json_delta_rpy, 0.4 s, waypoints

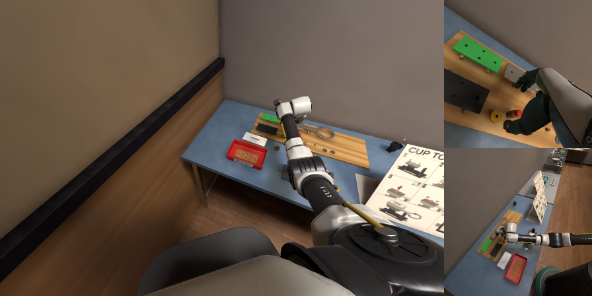R 586 -545 88, 0 0 -100, 69 -72 -1, 66, tips 15 6 124, 24 87 125, 6 88 125, -10 40 66, -22 39 60. Base. Head -15 50. Camera 66 -25 663, 62 -16 -77, -26 -97 0

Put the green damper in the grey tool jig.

{"arm": {"position": {"x": 0.9, "y": 0.6, "z": -0.3}, "rotation": {"roll": -0.1, "pitch": 0.1, "yaw": 0.0}, "thumb": {"thumb_x": -0.1, "thumb_y": 0.3, "thumb_z": 0.0}, "index": {"index_x": 0.0, "index_y": 0.1, "index_z": 0.0}, "middle": {"middle_x": 0.0, "middle_y": -0.1, "middle_z": 0.0}, "ring": {"ring_x": -0.1, "ring_y": 0.3, "ring_z": -0.7}, "little": {"little_x": 0.2, "little_y": 0.0, "little_z": 0.1}}, "base": {"forward": 69.4, "left": -46.0, "turn_left": 4.9}}
